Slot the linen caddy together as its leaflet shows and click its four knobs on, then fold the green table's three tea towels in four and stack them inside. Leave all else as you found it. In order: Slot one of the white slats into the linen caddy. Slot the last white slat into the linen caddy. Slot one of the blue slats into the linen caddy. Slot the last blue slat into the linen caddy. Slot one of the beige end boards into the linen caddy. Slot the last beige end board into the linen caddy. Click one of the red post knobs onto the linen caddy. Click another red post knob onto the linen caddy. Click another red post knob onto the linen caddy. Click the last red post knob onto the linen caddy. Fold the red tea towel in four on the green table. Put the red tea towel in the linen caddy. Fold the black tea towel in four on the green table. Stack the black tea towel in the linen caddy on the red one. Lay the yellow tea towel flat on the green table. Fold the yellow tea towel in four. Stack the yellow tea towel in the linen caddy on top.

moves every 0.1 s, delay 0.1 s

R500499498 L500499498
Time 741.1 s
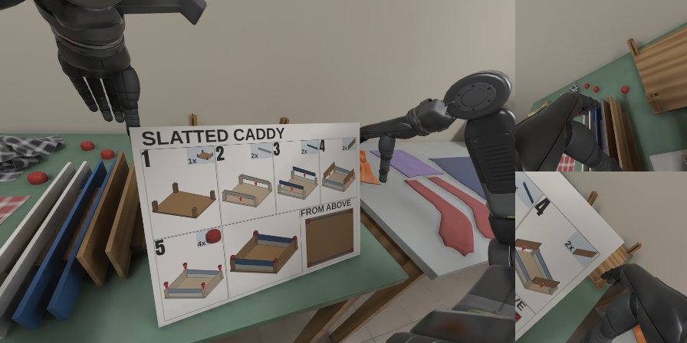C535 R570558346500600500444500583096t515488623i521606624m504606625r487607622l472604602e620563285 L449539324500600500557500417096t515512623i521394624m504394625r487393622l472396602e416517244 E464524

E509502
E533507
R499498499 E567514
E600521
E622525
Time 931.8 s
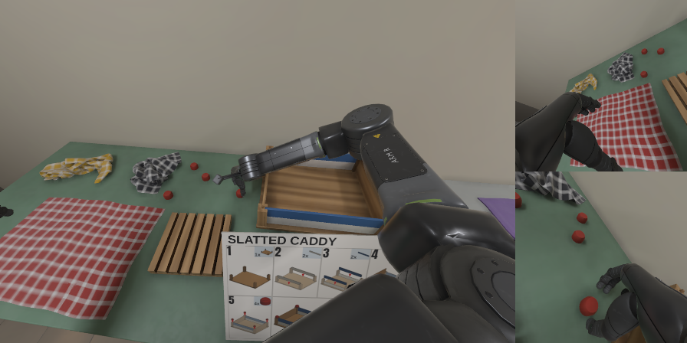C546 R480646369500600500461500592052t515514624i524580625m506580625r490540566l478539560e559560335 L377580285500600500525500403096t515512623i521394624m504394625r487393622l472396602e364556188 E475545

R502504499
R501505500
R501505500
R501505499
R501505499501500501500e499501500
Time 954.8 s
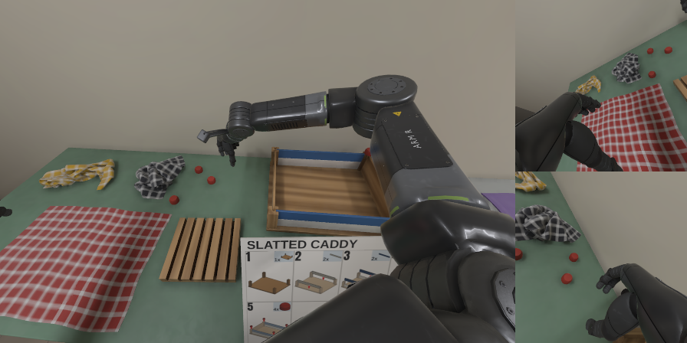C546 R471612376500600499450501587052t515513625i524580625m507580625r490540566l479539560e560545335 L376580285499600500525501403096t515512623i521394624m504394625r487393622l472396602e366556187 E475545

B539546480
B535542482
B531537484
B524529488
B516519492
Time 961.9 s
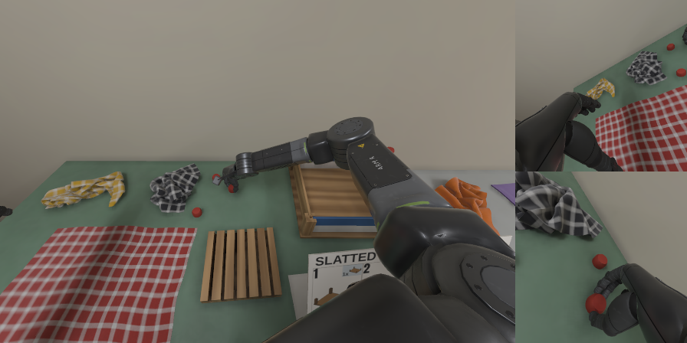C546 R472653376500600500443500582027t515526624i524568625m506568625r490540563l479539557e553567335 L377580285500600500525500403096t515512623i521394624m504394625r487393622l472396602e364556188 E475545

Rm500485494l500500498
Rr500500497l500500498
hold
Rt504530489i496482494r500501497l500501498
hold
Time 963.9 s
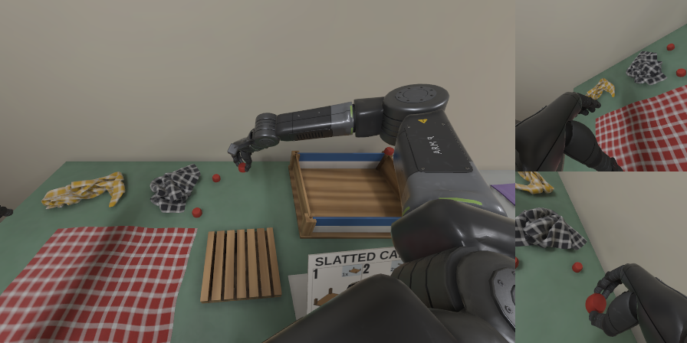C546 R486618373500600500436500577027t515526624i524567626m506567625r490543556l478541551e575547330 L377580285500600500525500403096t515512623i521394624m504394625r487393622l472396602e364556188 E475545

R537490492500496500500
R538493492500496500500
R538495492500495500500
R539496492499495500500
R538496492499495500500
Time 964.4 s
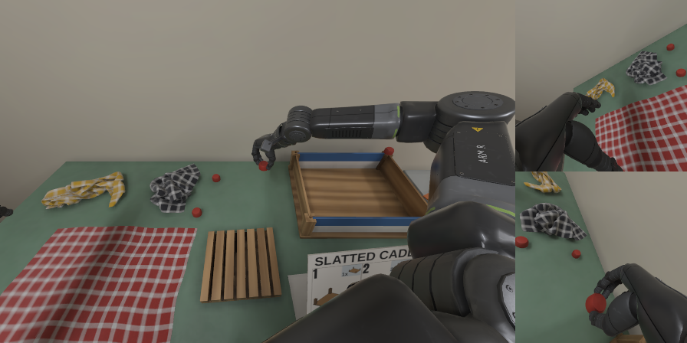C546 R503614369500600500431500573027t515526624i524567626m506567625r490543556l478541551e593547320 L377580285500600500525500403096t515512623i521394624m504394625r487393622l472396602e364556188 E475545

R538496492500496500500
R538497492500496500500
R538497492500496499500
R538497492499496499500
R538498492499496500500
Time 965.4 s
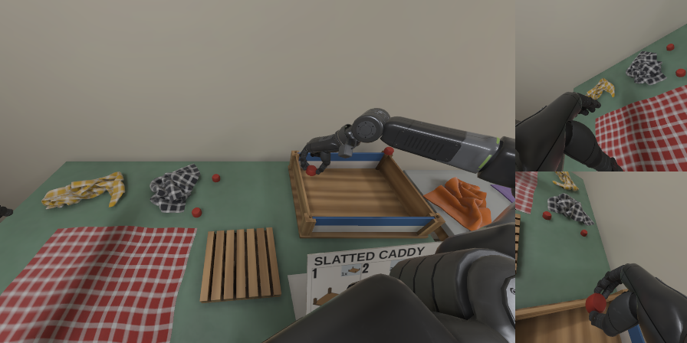C546 R546611360500600500420500560027t515526624i524567626m506567625r490543556l478541551e619556291 L377580285500600500525500403096t515512623i521394624m504394625r487393622l472396602e364556189 E475545

R537499492499496499500
R535499493500497500500
R532500494500497500500
R525499495
R517499497499498500500
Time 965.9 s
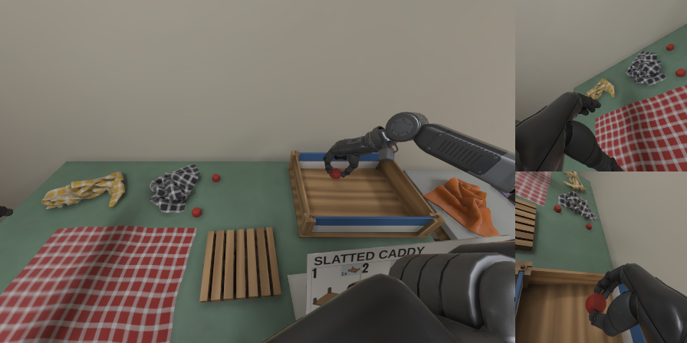C546 R563611357500600500417500556027t515526624i524567626m506567625r490543556l478541551e623562278 L377580285500600500525500403096t515512623i521394624m504394625r487393622l472396602e364556189 E475545

R509499499
hold
R499500500500500499500
hold
hold
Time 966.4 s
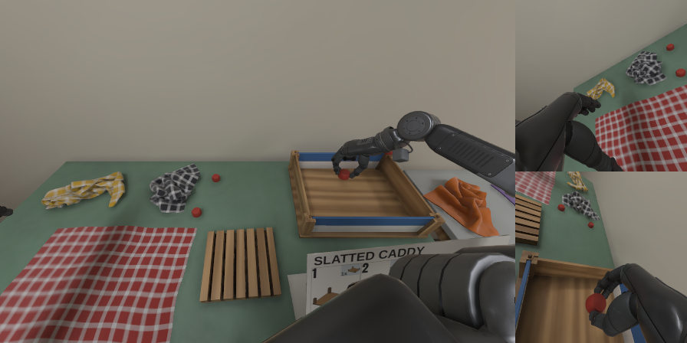C546 R569611355500600500416500554027t515526624i524567626m506567625r490543556l478541551e624563275 L377580285500600500525500403096t515512623i521394624m504394625r487393622l472396602e364556189 E475545

hold
hold
R499499501
R498499502
hold
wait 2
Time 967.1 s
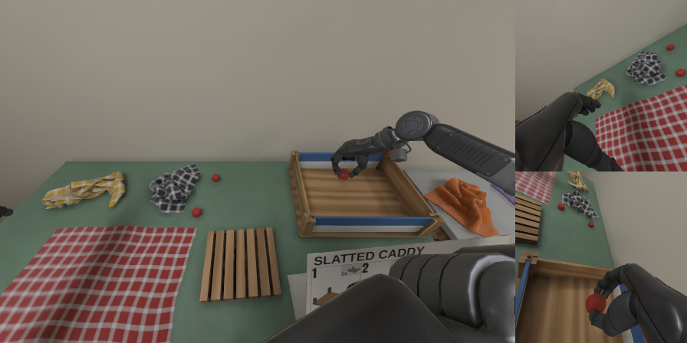C546 R569611356500600500416500554027t515526624i524567626m506567625r490543556l478541551e624562276 L377580285500600500525500403096t515512623i521394624m504394625r487393622l472396602e364556189 E475545

R505500497
R512500495500499500500
R520499492
R527499490500498500500
R532500488500497500500
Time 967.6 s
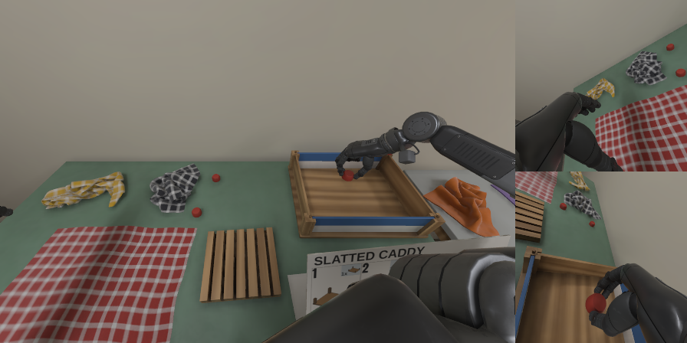C546 R574611354500600500415500553027t515526624i524567626m506567625r490543556l478541551e625564272 L377580285500600500525500403096t515512623i521394624m504394625r487393622l472396602e364556189 E475545

R534501487500497500500
R535501486500497500500e501511482
R535501486499497500500
R535501486499497500500
R535502486500497499500
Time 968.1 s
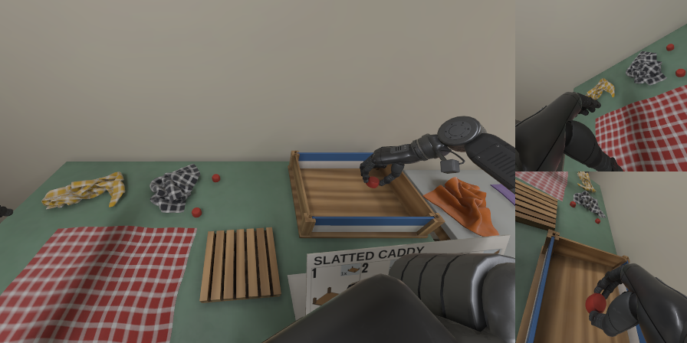C546 R591612346500600500412500548027t515526624i524567626m506567625r490543556l478541551e625568262 L377580285500600500525501403096t515512623i521394624m504394625r487393622l472396602e364556189 E475545

R535503486500497499500
R535503485499497500500t503530490
R535503485499497500500
R534503485500497499500e499506491
R534504485500497499500
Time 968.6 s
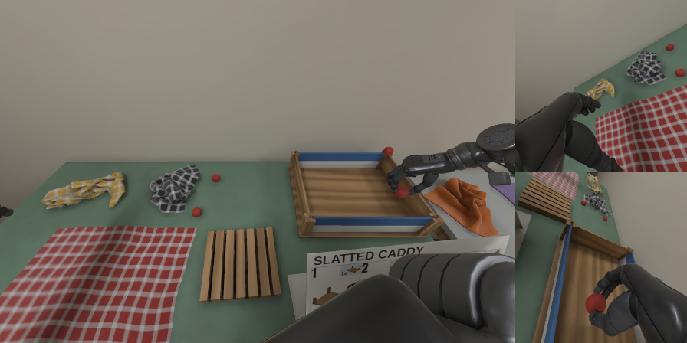C546 R611613338500600500410500543027t515525624i524567626m506567625r490543556l478541551e625570256 L377580285500600500525501403096t515512623i521394624m504394625r487393622l472396602e364556189 E475545

R534505485500497500500
R534506485499497500500
R532507485499497499500
R528510487500497499500
R524513489500497499500
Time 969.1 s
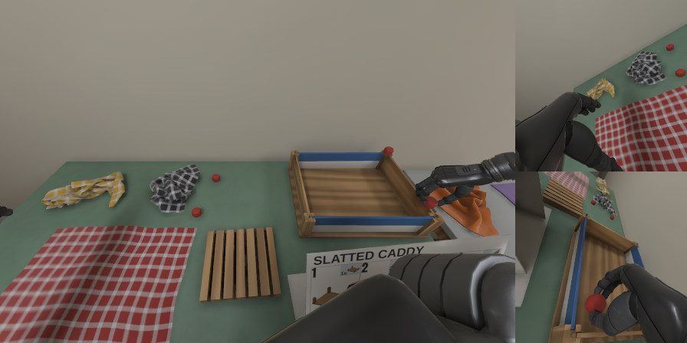C546 R629617330500600500408500538027t515525624i524567626m506567625r490543556l478541551e625571253 L377579285500600500525501403096t515512623i521394624m504394625r487393622l472396602e363556189 E475545

R517512492
R512509494499499500500
R505504497500499500500
hold
R499499500
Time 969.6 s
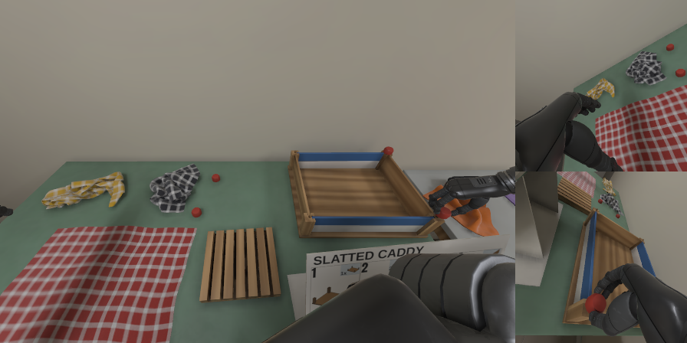C546 R638622325499600500407499536027t515525624i524567626m506567625r490543556l478541551e625571254 L377579285500600500525501403096t515512623i521394624m504394625r487393622l472396602e363556189 E475545

hold
R499499501
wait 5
R499500501
hold
R500501501
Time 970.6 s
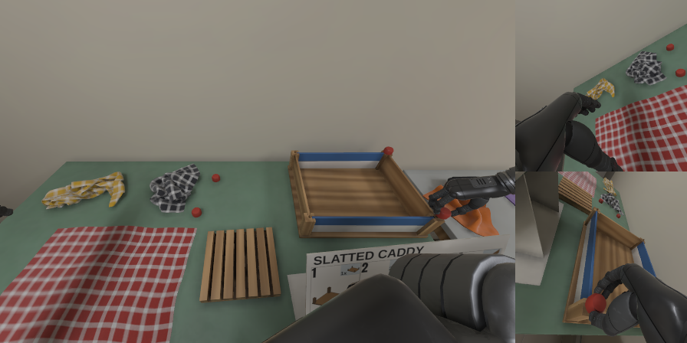C546 R638623325500600500406500535027t515525624i524567626m506567625r490543556l478541551e625571254 L377580285500600500525501403096t515512623i521394624m504394625r487393622l472396602e363556189 E475545

R500501501
R499501501
R499501501
R499501501
R499501500
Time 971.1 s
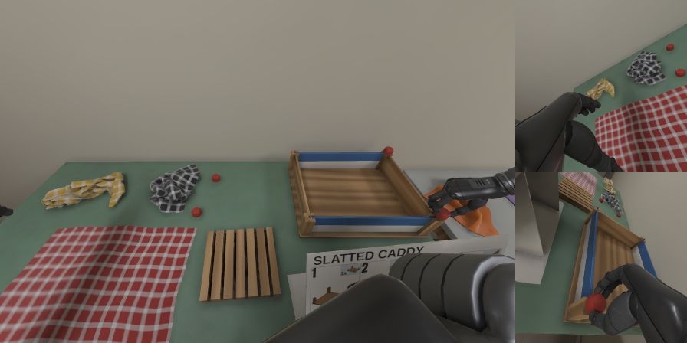C546 R638624325500600500406500535027t515525624i524567626m506567625r490543556l478541551e625571255 L377580285500600500525501403096t515512623i521394624m504394625r487393622l472396602e363556189 E475545

R499501500
R499501500
R499501501
R499502501
hold
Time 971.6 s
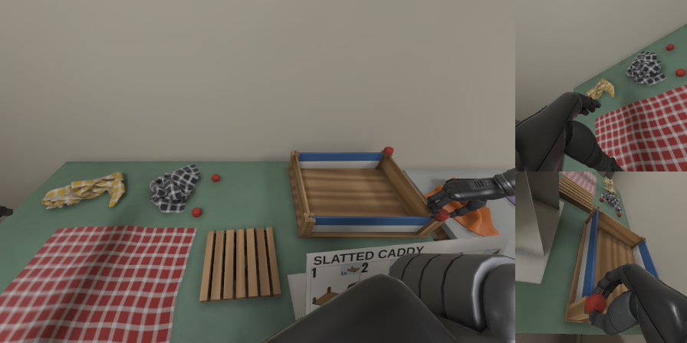C546 R638625325500600500406500535027t515525624i524567626m506567625r490543556l478541551e625572255 L377580285500600500525501403096t515512623i521394624m504394625r487393622l472396602e363556189 E475545

R499501500
R499501500
R499502500
R499502501
R499502500
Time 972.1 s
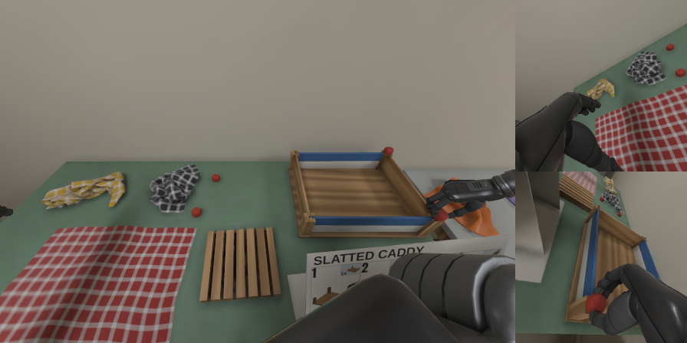C546 R638626325500600500406500535027t515525624i524567626m506567625r490543556l478541551e625572255 L377580285500600500525501403096t515512623i521394624m504394625r487393622l472396602e363556189 E475545

R499501500
R499502500
R499503500
R499499501
hold
hold
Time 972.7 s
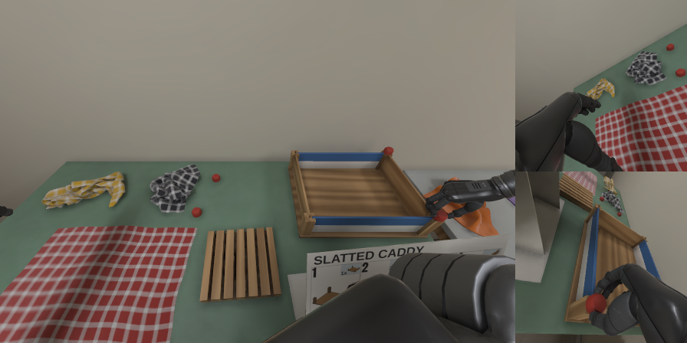C546 R638626326500600500406500535027t514525624i524567625m506567625r490543556l478541551e625572255 L377580285500600500525501403096t515512623i521394624m504394625r487393622l472396602e364556189 E475545

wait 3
R499500500t504532489i497481494
R499502500t504535487i497479493m500484494
R499504500t505536486
R499505500
R499506500
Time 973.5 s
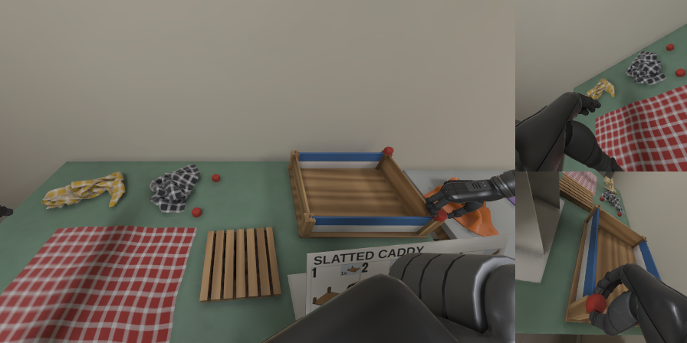C546 R638627326500600501406500535027t514525624i524566625m506567625r490543556l478541551e625572255 L377580285500600500525501403096t515512623i521394624m504394625r487393622l472396602e364556189 E475545

R500507500
R500507500
R500508500
hold
Rt505537485i497482494
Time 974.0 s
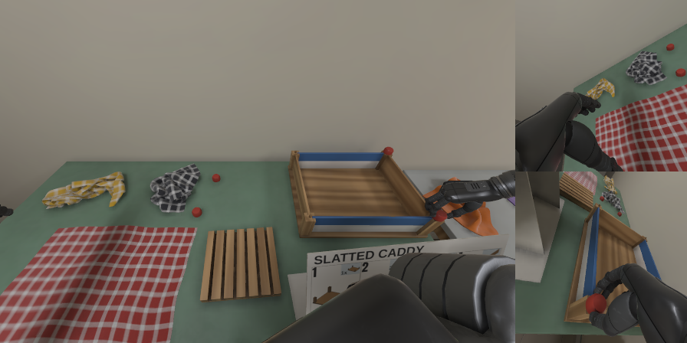C546 R639627326500600501406500535026t514525624i524566625m506567625r490543556l478541551e625572256 L377580285500600501525501403096t515512623i521394624m504394625r487393622l472396602e364556190 E475545

hold
R500508500
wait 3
R500505500
R500502500
R500499500
R500497500
R499495500
R499493500m499483492
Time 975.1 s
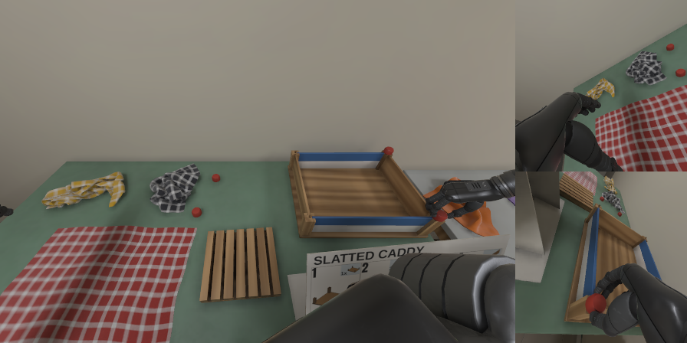C546 R638627325500600500406500535027t514525624i524567626m506567625r490543556l478541551e625572255 L377580285500600500525500403096t515512623i521394624m504394625r487393622l472396602e363556189 E475545

hold
R498496500
hold
hold
R499497501
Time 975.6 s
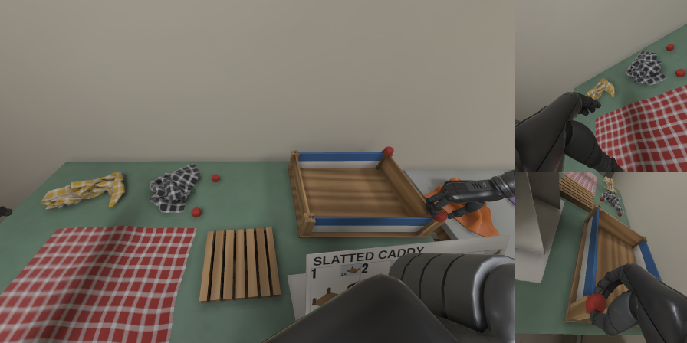C546 R638626325500600500406500535027t514526624i524567626m506567625r490543556l478541551e625572254 L377579285499600500525501403096t515512623i521394624m504394625r487393622l472396602e363556188 E475545

hold
hold
R499499500
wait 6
Rt505535486i497480493
Rt504530489i498483494m500485494
Rt501513497i499493498m500494498
Rt500499500i500501500m500501500
Rm500501500
Rt500499500i500502500m500501500
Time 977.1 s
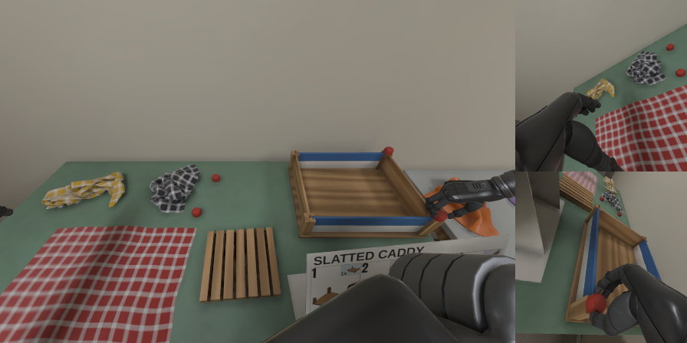C546 R638627325500600500406500535029t514525624i524568626m506568625r490543556l478541551e625572255 L377580285500600500525501403096t515512623i521394624m504394625r487393622l472396602e363556189 E475545

Rt500498500i500502500m500502500
Rt500496500i500504500m500504500
Rt501491500i499509500m500510500r500499502l501498503
R498499501t501490500i500510500m501513500r500498506l500498505
Rt501493500m501507500r500498504l500499504
Ri500503500m501501500r500499506l500500502
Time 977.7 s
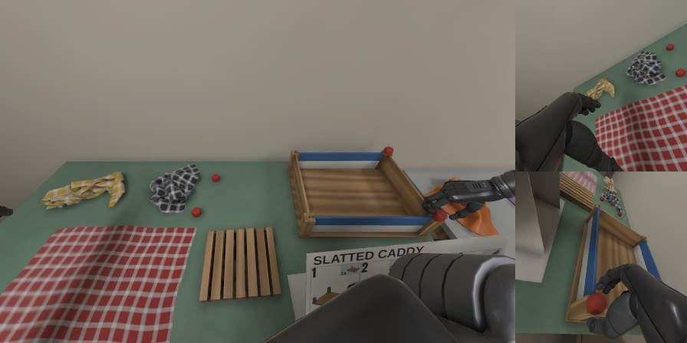C546 R638627325500600500406500535048t514516625i524578626m506579626r490542558l479540553e625572255 L377579285500600500525501403096t515512623i521394624m504394625r487393622l472396602e363556189 E475545

Rm500498500r500499505l501500502
R499499501
Rl500500502
Rt500501500r500500501l500500502
Rr500500501
hold
Rl500500501
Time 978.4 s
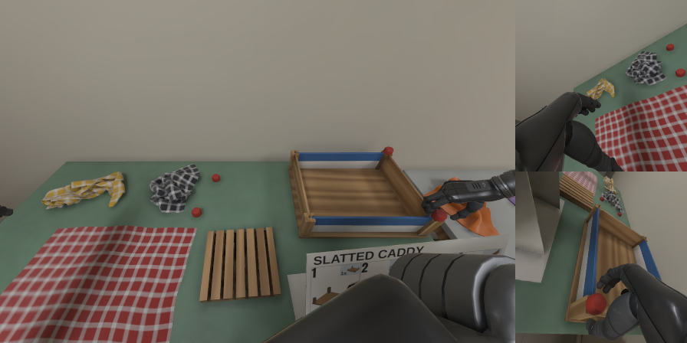C546 R638627325500600500406500535052t515513624i524581626m506581625r490540566l478539559e625572255 L377580285500600500525501403096t515512623i521394624m504394625r487393622l472396602e363556189 E475545

R499493501
R499485500
R498476500
R497470501
R488472507499502500500
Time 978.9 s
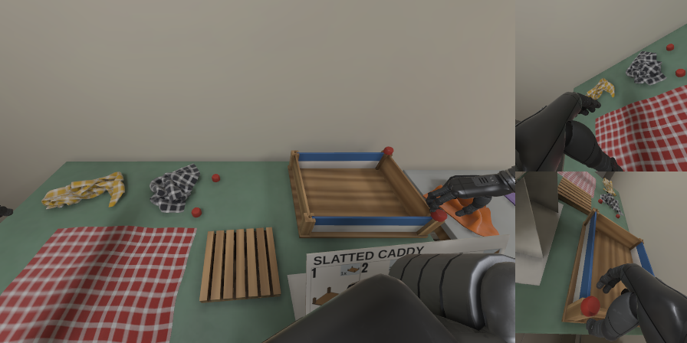C546 R638620325500600500406500535052t515513624i524581626m506581625r490540566l478539559e625571254 L377579285500600500525501403096t515512623i521394624m504394625r487393622l472396602e363556189 E475545

R476478514499503500500
R468485519500503500500
R465490520500503500500
R463492520500503500500
R463494520500503500500
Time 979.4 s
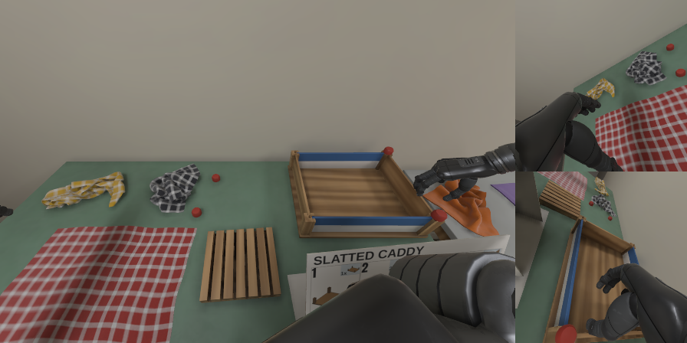C546 R625611333500600499408500540052t515513624i524581626m506580625r490540566l478539559e626568255 L377580285500600500525500403096t515512623i521394624m504394625r487393622l472396602e363556189 E475545

R463496519500503500500
R463498518500503500500
R461499518500503500500e499502509
R462499517501503500500
R462499516501504500500
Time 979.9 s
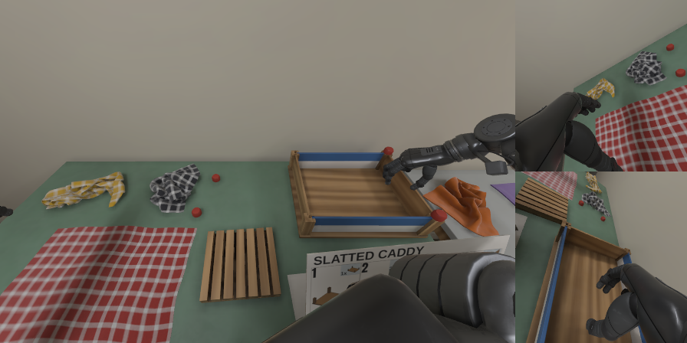C546 R607610342501600499410501544052t515513625i524581626m506580625r490540566l478539559e626567259 L377580285500600500525501403096t515512623i521394624m504394625r487393622l472396602e364556189 E475545

R461499515500504501500
R461499515500504501500
R461499515500504500500
R461500514500504500500
R461500514501504500500
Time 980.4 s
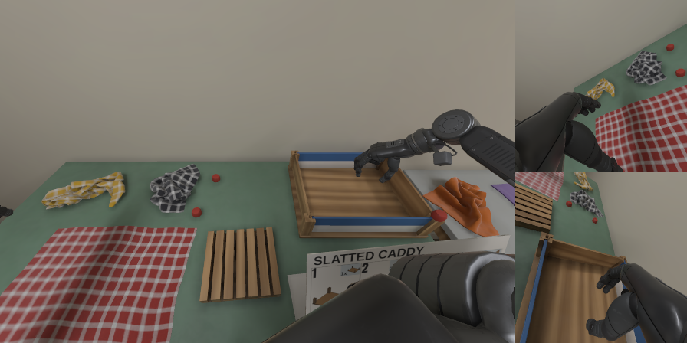C546 R585610351501600499414501551052t515513625i524581626m506580625r490540566l478539559e625565267 L377580285500600500525501403096t515512623i521394624m504394625r487393622l472396602e364556189 E475545

R460499514501504500500
R461499513500504500500
R460499513500504500500
R460500513501504500500
R460500513501504501500
